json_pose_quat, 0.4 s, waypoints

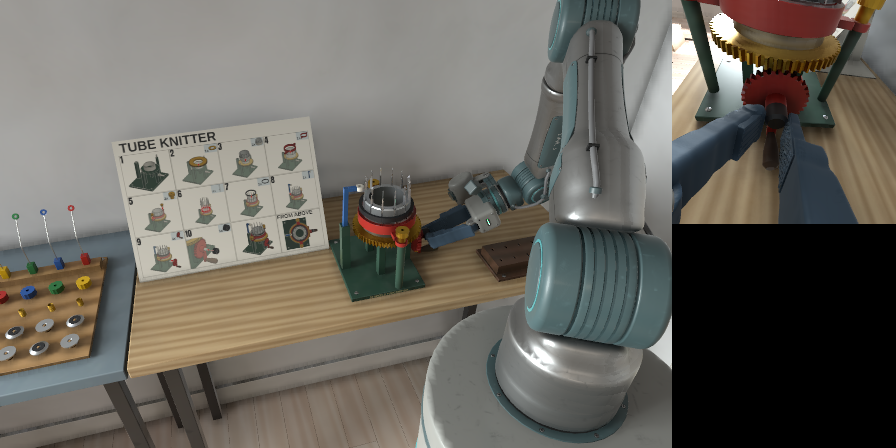R 498 102 54, -12 88 -46, 99 9 -9, 21. Base. Camera -370 258 727, 80 4 -60, 3 -100 -3
{"arm": {"position": [0.498, 0.102, 0.054], "rotation": [0.406, -0.595, -0.615, -0.320], "gripper": 0.021}, "base": [0.000, 0.000, 0.000]}

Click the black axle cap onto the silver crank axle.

{"arm": {"position": [0.498, 0.100, 0.054], "rotation": [0.408, -0.595, -0.614, -0.320], "gripper": 0.032}, "base": [0.000, 0.000, -0.001]}
